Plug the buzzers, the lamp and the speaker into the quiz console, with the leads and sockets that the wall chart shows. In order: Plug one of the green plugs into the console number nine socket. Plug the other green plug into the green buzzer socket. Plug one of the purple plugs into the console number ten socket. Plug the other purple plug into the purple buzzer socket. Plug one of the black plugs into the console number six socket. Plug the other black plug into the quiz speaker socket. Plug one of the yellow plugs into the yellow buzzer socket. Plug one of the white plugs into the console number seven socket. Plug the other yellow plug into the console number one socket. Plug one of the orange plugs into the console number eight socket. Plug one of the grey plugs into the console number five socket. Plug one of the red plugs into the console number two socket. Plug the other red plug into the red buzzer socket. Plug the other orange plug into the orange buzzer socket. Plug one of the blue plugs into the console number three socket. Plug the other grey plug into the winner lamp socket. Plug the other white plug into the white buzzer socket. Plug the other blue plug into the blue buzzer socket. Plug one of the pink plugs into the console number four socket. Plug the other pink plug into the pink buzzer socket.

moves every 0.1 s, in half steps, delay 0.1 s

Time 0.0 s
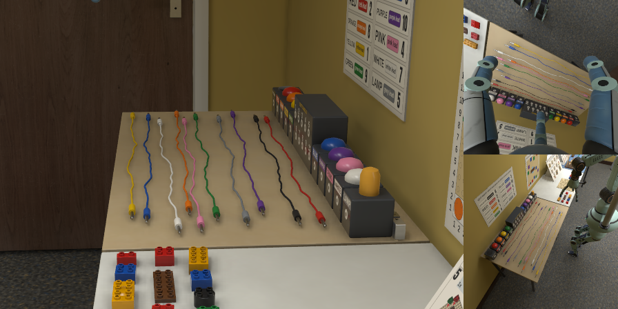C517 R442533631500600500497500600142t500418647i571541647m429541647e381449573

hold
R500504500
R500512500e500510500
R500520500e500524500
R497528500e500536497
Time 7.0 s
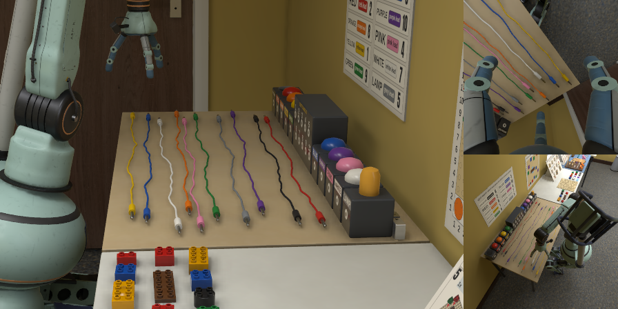C517 R445593752500600500458500591142t500418647i571541647m429541647e420511671

hold
R505502487500504500500t500505500i495497500m505497500
R509504472500510500500t500512500i490494500m510494500
R515508455500516500500i490494500m510494500
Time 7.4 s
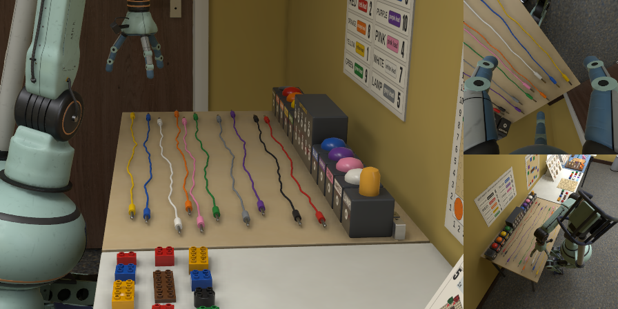C517 R445594751500600500459500591142t500419647i570540647m430540647e420511670

R520510440500520500500t500510499i491495499m509495499
R524514427499524501500t500506500i491495500m509495500
R527514419499526501500t500505500i490495500m510495500
R527514419499528499500t500505500i490494500m510494500
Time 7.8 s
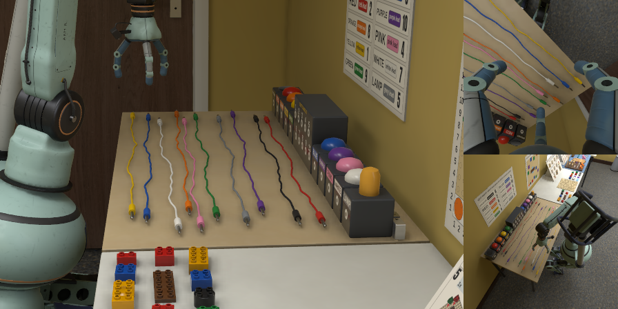C517 R449596738499600501473499596117t500433646i557533647m443533647e414511662

R527514416499528499500t500507500i490494500m510494500
R527514416497528500500t500508500i490494500m510494500
R533516419497528500500t500508500i490494500m510494500
R552516430497528500500t500508500i490494500m510494500
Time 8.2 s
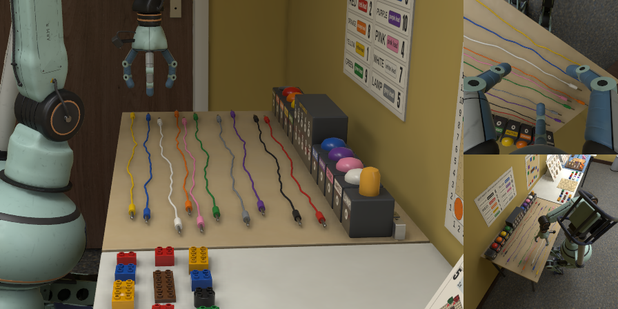C517 R455599723499600501490499600097t500439647i547527647m453527647e401511658

R575514442497528500500t500508500i490494500m510494500
R595516443497528500500t500509500i489494500m511494500
R606516434497528500500t500510500i489494500m511494500
R606516423497528500500t500512500i489494500m511494500
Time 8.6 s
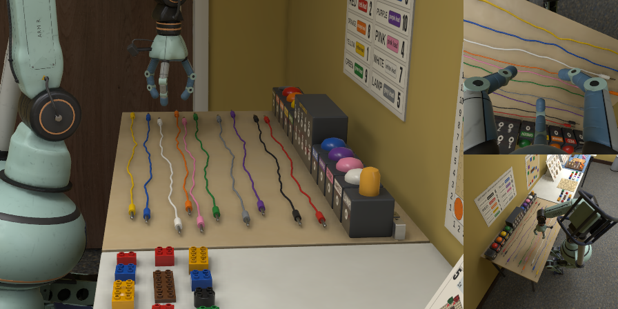C517 R470602707498600501514499599070t500450647i534520647m466519647e399510670

R597516413499528499500t500512500i490494500m510494500
R573516400497528497500t500512500i495497500m505497500
R549516389496528498500t500512500i496497500m504497500
R518516389497528500500t500512500
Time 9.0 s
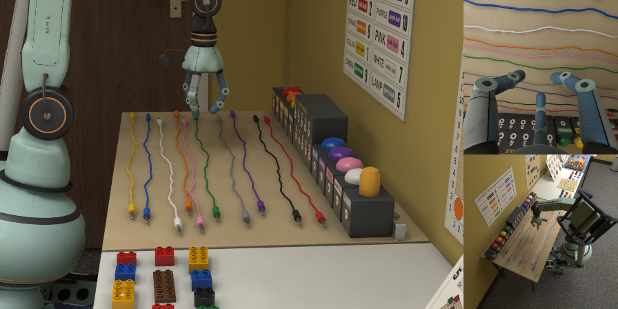C517 R490606688497600501534500594043t500464647i523513647m477513647e411511681

R495516388497528500500t500507498i488493496m512493496
R473514399497528500500t500504500i499500500m501500500
R458516407497528500500t500502500i501501500
R454516417497528500500
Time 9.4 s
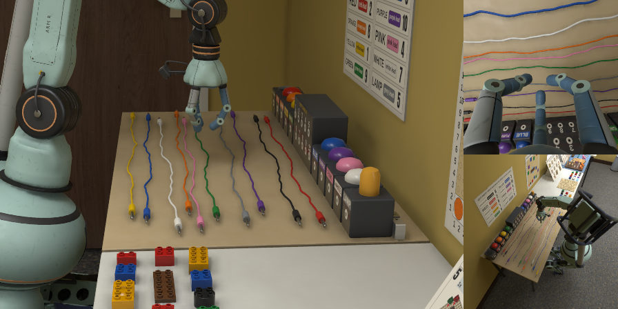C517 R490609665497600502553500585025t500475646i516509645m484509645e415511685

R456516423496528501500
R475514427496528501500
R495516425496528501500
R514516423497528503500
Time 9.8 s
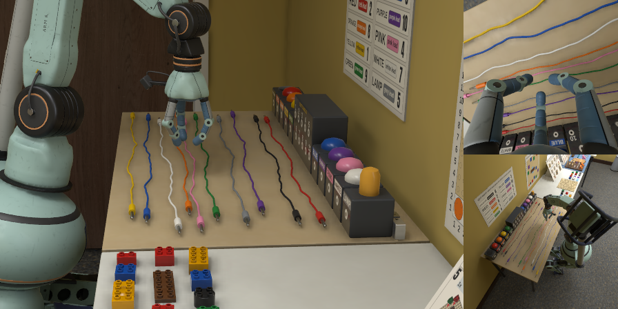C517 R482612648498600501570501571031t500477646i520512647m480512647e416512687

R524516418499528501500
R527516416497528500500
R527516416497528500500
R527516416497526500500
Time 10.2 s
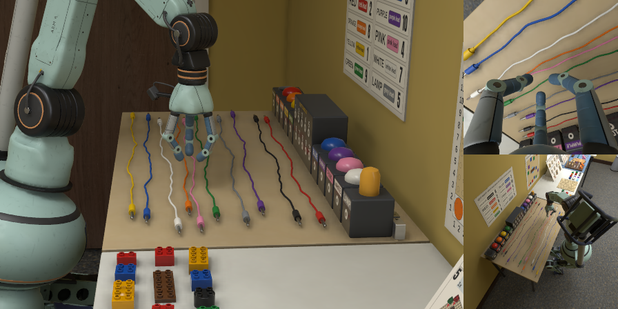C517 R486616631497600501583502555031t500477646i520512647m480512647e428513679

R527516416497528500500
R527516419497528500500
R526516420499526501500
R524514427499524501500
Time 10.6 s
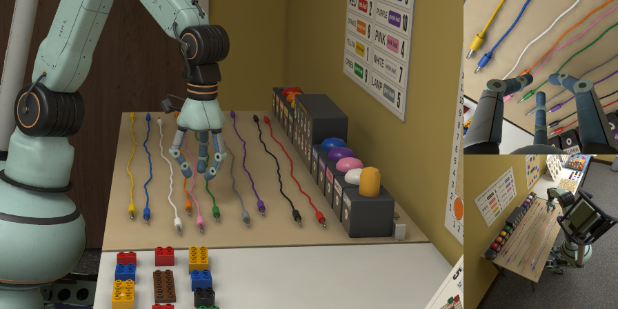C517 R492619613497600501593503537031t500477646i520512647m480512647e440517668

R520512440497520500500
R514508459497514500500
R509504475497508500500
R505502487499504499500
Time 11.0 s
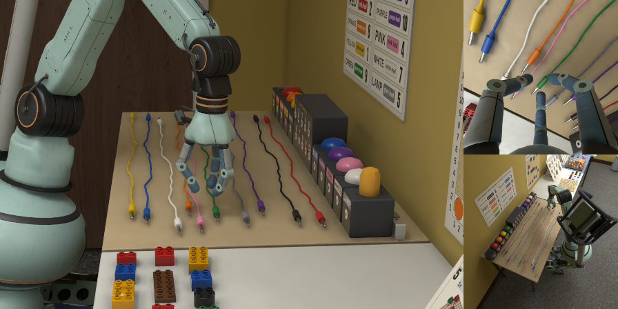C517 R496621600496600501597504522031t500477646i520512647m480512647e447522658

hold
hold
hold
R507506502
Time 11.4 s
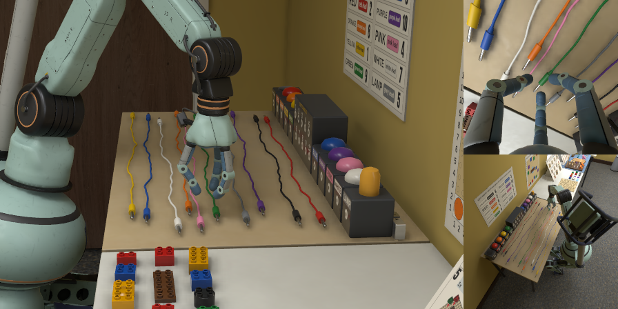C517 R497622598496600501598503521031t500477646i520512647m480512647e448522657

R514512503
R521520505
R522526506500502500500
R514528503
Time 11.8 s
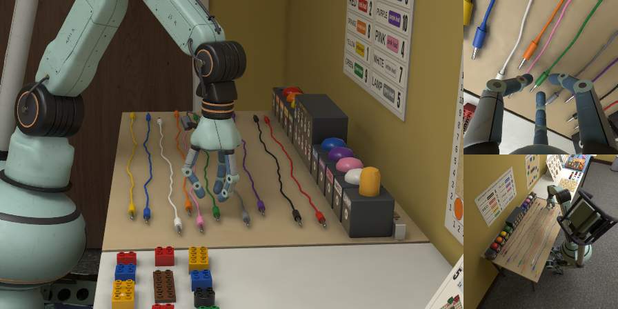C517 R499623598496600500598503521031t500477646i520512647m480512647e450524656

R504526502
R500520500
R500512500
R500506500
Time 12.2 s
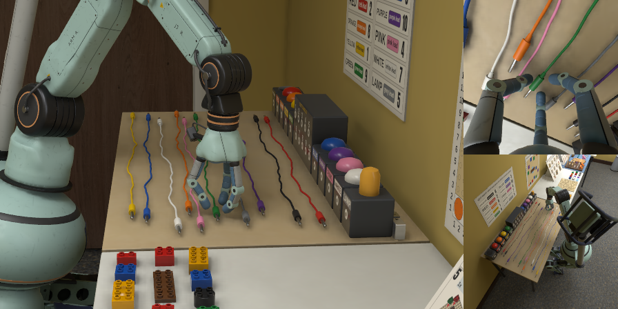C517 R501630599496600501598504520031t500477646i520512647m480512647e452525655

hold
hold
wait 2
R500504500
R500506500
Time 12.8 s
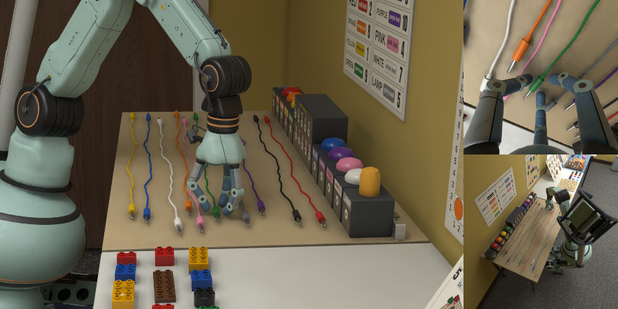C517 R501630599496600501598503520031t500477646i520512647m480512647e452526654

R500506500
R500506500
R500506500
R500500500
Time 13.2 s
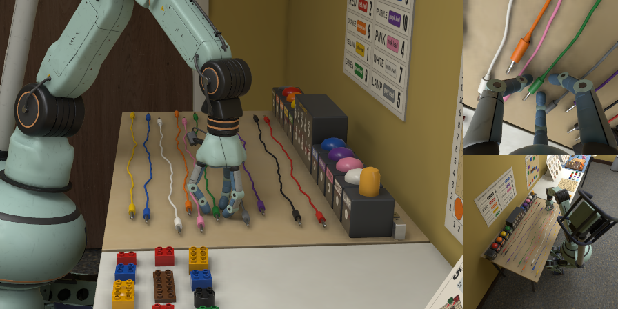C517 R501632599497600500598503520031t500477646i520512647m480512647e453526654

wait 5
Rt500501500i499499500m501499500
R500504500t500505500i496498500m505497500
R500508500
R499508501t500505500i496498500
Rt500505500i496498500m504498500
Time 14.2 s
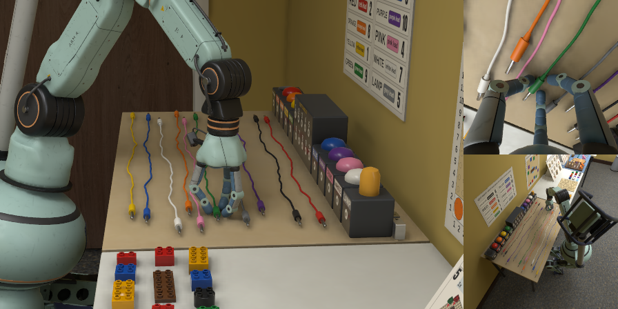C517 R502632599497600500598503520023t500481646i517510646m484510646e453526654

Rt500505500i496498500m504498500
Rt500505500i496497500m504498500
Rt500499500i496497500m499500500
Ri496497500
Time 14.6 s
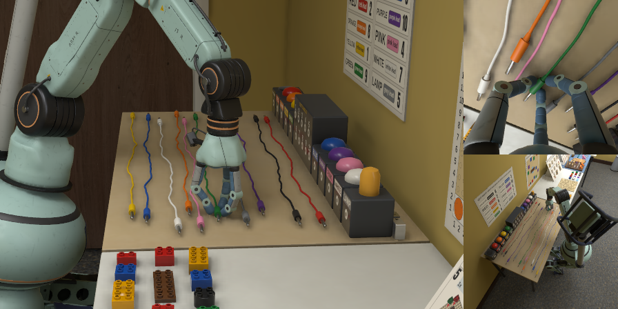C517 R501632599497600500598503520017t500484647i514509647m486509647e453526654

Ri495497500
Rt500514494i488492493m514492493
Rt500526486i476485482m528484481
Rt500533478i468480470m535480470
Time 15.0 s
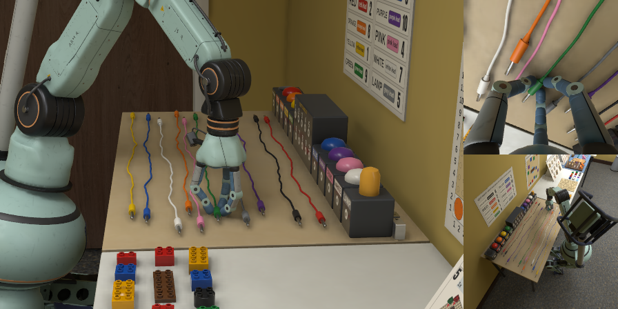C517 R501632599497600501598503520011t500484647i510507646m489507645e453526654

Ri470480472m526481476
Rt500531479i472479473m521480479
R501500501t500530480m520479479
R503488506t500529481i473478473m520478479
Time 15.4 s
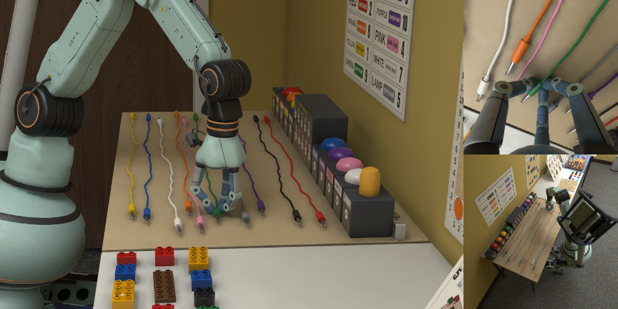C517 R501632599496600500598503520006t500486645i507507644m496508642e453526654

R505472511500498500500t500528482i475479476m518479482
R508456517500488500500t500523487i482482484m511482489
R509446521500476500500t500522488i480485483m516486486
R509440527501468499500
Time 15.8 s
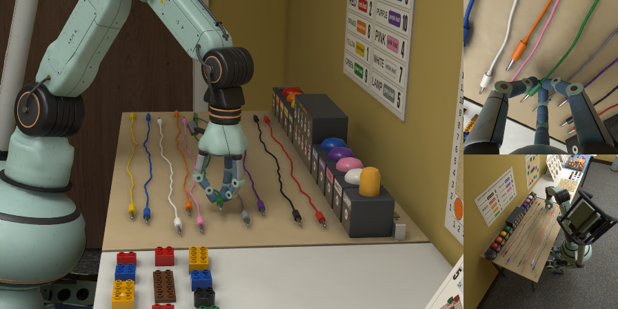C517 R503625602496600500597503526006t500486646i507507644m495507643e451524657

R511438531501464499500
R513442540501462499500
R516450548501462499500
R519464557501462499500
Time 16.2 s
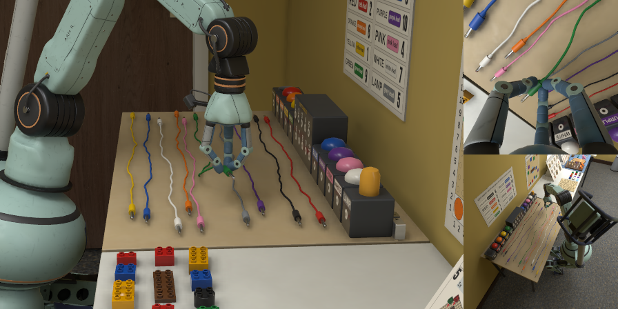C517 R505612610498600500586502551006t500486646i507507644m496508643e446521663

R518478563501462499500
R518490568501460499500
R520500570501462499500
R520506570501462499500
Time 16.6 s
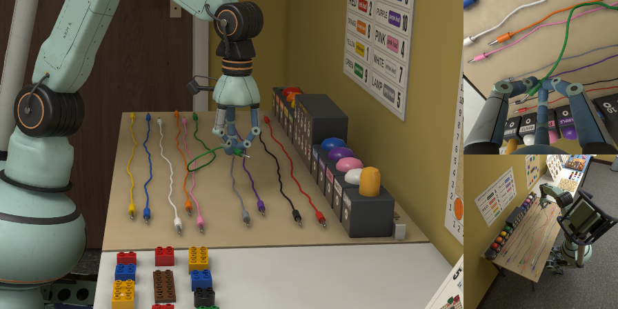C517 R509608624499600500567501574006t500486646i507507644m496508643e442518670

R518508568501462499500
R518510571501460499500
R518510571501462499500
R518508568501462499500t500524486i478484481m518484484
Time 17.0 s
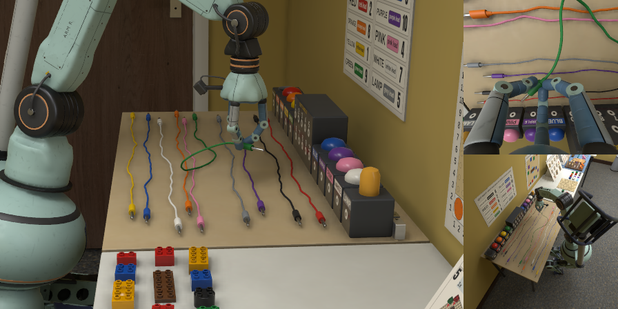C517 R513610639500600500543501590006t500486646i507507644m496508643e441517674

R518508568500462497500t500523487i479485483m517485485
R518510568500462497500t500522487m517485486
R518512568501462499500
R524516566501462499500t500524486i478484481m518484484
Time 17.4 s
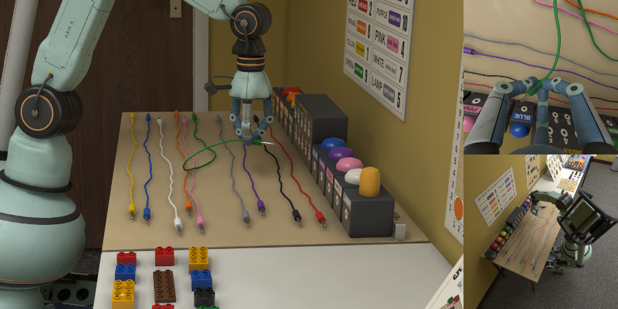C517 R517612654501600499516501599006t500486646i507507644m496508643e439517678

R528520564501462499500t500522487i480485483m517485485
R531526556501462499500
R534530550500462497500
R536532540500468497500t500525485i476483480m520484482
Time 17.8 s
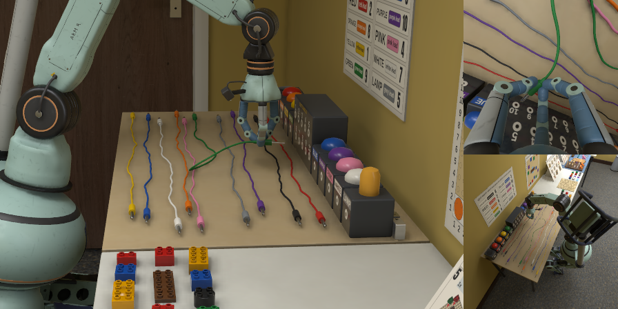C517 R523617667502600500487500599006t500486646i507507644m496508643e443519679

R533530532500474497500i477484480m519484483
R526526522500484500500t500522487i480485483m517485485
R519518515
R510510507
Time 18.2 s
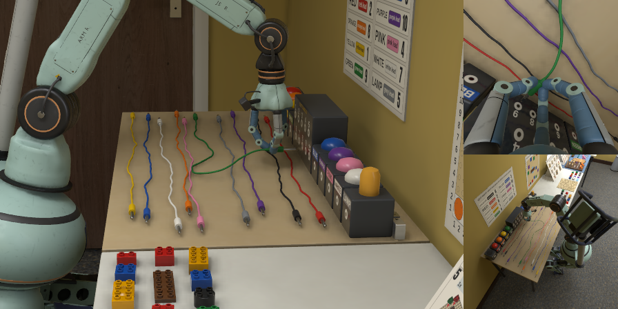C517 R530623673502600500471501596006t500486646i507507644m496508643e450522680

hold
R500500500
hold
R503500500
R514500503501502499500
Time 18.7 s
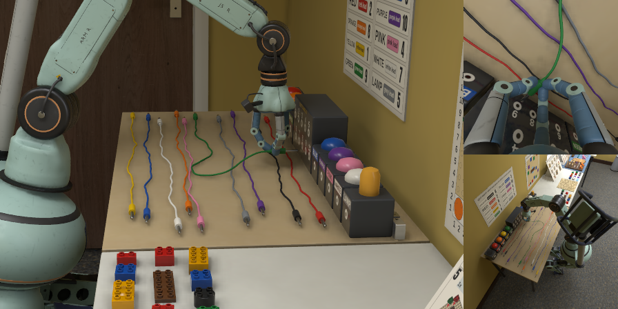C517 R531624674503600500471501596006t500486646i507507644m496508643e451523680

R527502508500504500500
R527502508
R521500505
hold
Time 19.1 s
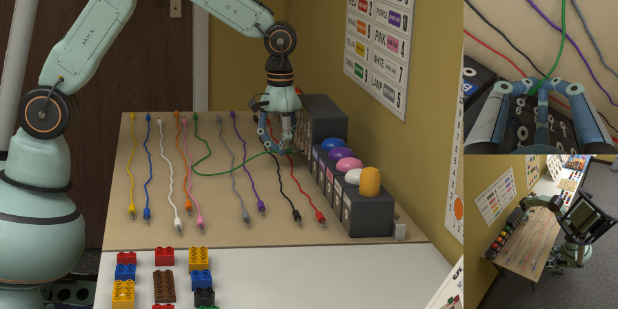C517 R535624675502600500473501596006t500486646i507507644m496508643e455525680

R503500500
hold
hold
R508500500
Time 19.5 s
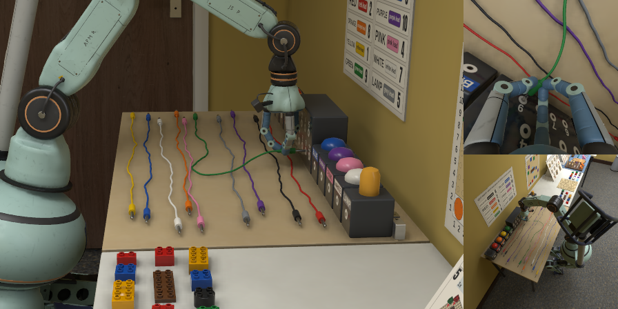C517 R536624675503600500473501596006t500486646i507507644m496508643e456526680

R516500502
R518500502
R520498503501500499500t500524486i477484481m518484484
R518500502502500487500t500526483i474482477m520482480
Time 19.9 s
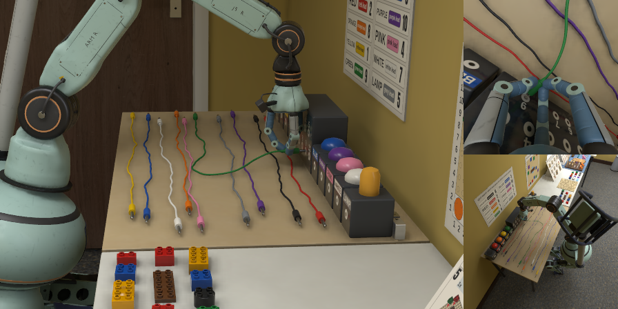C517 R539624676502600500473501596007t500486646i508507644m496508643e458527680

R517500500502500476500t500529481i471481473m523481477
R518498502502500473500t500530480i470480471m523480475
R521498502503500475500
R521498502503500477500m523480475
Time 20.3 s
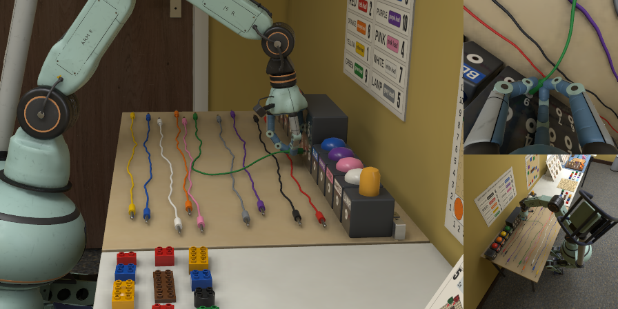C517 R541624676517599502473503596006t500486646i508508644m498508642e454525680

R521498502502500479500
R513498502
R503498500
R500498500
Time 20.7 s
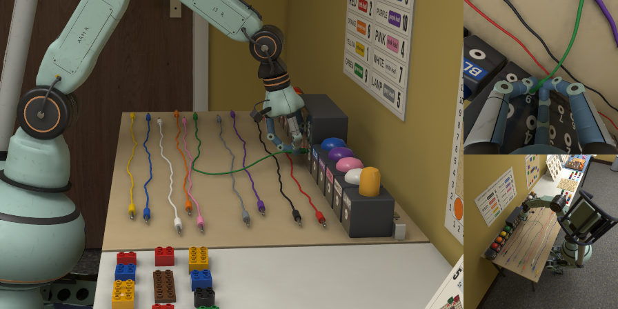C517 R542624676527596503473505596006t500486646i508508644m498508642e450522681

R501498501500500497500
hold
hold
R500498500500500497500i471480473m524482476
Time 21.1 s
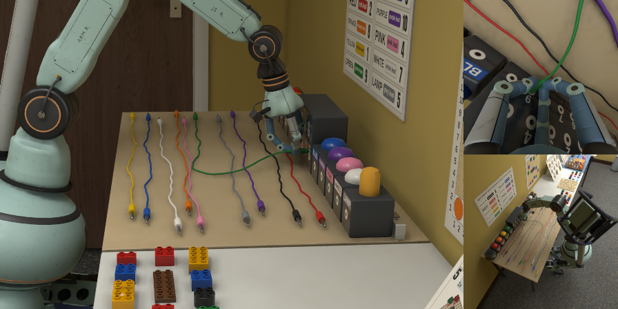C517 R542624676528596503473505596006t500486646i508508644m498508642e449522681

R499498501500500494500t500522487i479485483m516487485
R499498501502500493500t500504496i497495496m499497498
R496498501502500493500t500492500i511503502m485505503
R494498503500500492500t500490500i513504502m484506504
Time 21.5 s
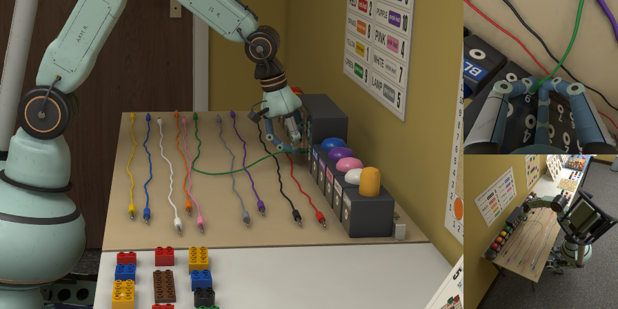C517 R542624676531595503474505596008t500485646i508508644m496508642e448521681

R491498503500500492500t500490501i513504503m486505504
R487486504500500494500t500495501m492501502
R481474507500496497500t500499500i503501501
R468464522496488501500t500501500
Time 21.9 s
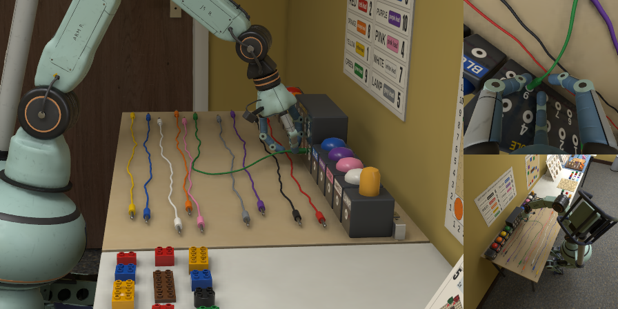C517 R540622677536593503474507596032t500475647i521512646m481512646e444519681

R457464541491478505500
R450474564489470508500t500501500i499500500
R450490581487466507500
R453500587487466507500
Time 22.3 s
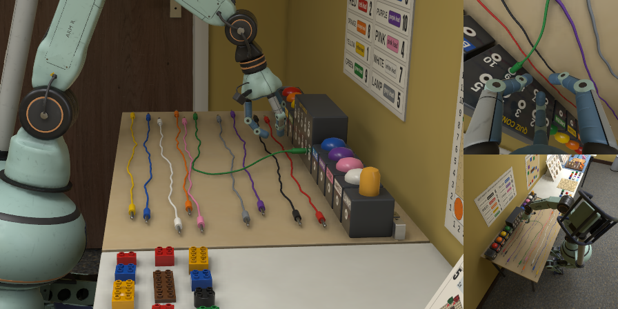C517 R530616687532595503457512589031t500476646i521512646m480511646e435516683

R453504589489464508500
R453506592490464510500
R454506591491464508500
R453506592491464508500
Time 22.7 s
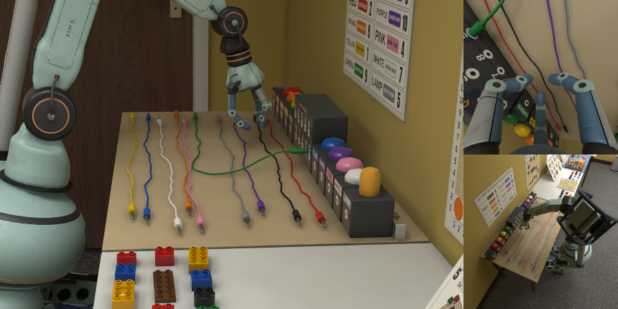C517 R520617707527596502434517574031t500476646i520512646m480511646e430514684

R453506592491464508500
R454506588493464510500
R453506589493464510500
R454508591494464508500
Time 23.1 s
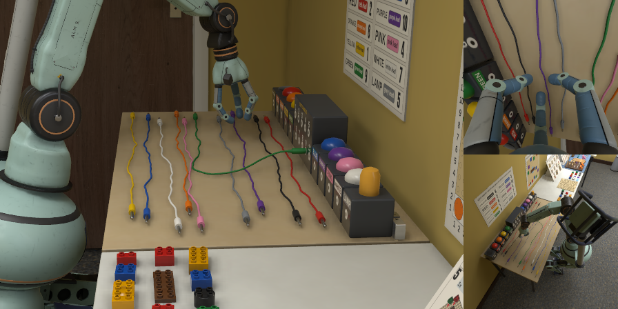C517 R509618726520598501416517552031t500476646i520512646m480511646e431515686

R454508591494464508500
R453506589496464510500
R453506589496464510500
R454506591496464510500
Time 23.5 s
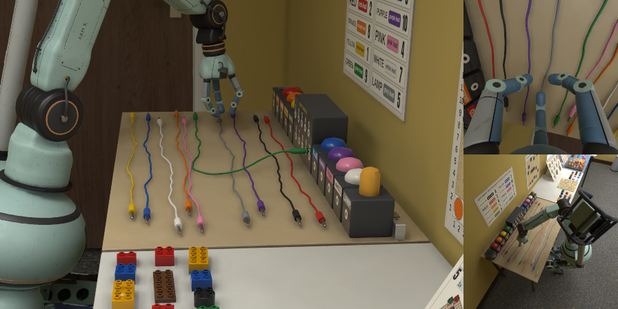C517 R499619746514599501405514527031t500476646i520512646m480511646e434517691

R453506592497462508500
R454508591497464508500
R456508587497466508500
R462506578498468510500
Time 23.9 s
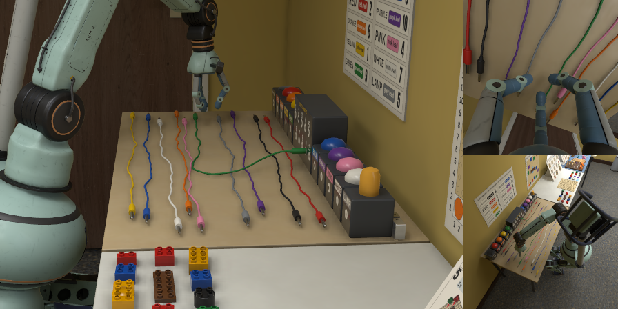C517 R489620765508600500400508500031t500476646i520512646m480511646e438521700

R466504566500472508500
R475504546501480504500
R484502529500488503500
hold
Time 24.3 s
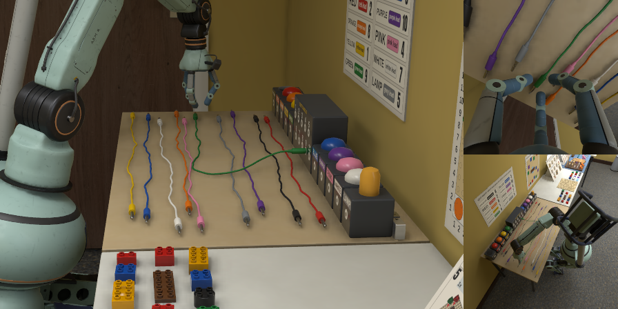C517 R482621778504600500402504481031t500476646i520512646m480511646e440525708

R498500504
hold
hold
R499508501
R494518503500502500500
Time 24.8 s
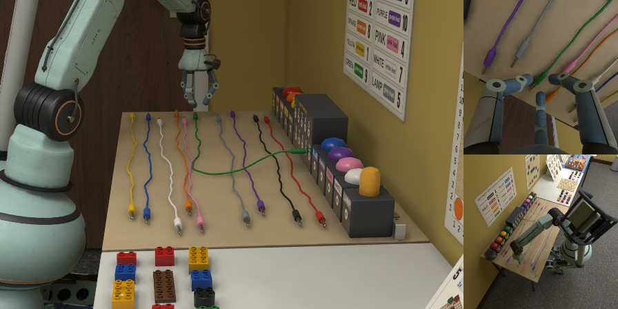C517 R481621779503600500402503480031t500476646i520512646m480511646e440525709

R490526504500504500500
R489528503
R492528500500502500500
R497526500
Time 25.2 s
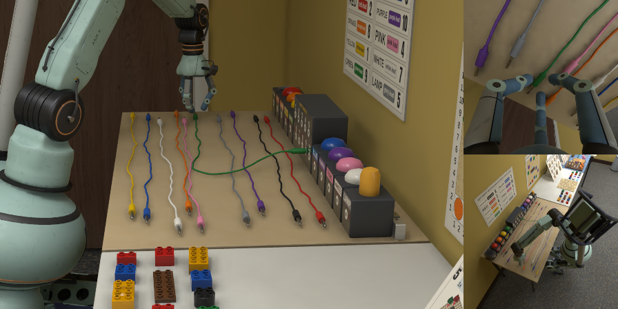C517 R479626779503600500402503482031t500476646i520512646m480511646e440526711

R500518500
R500510500
R499506499
hold
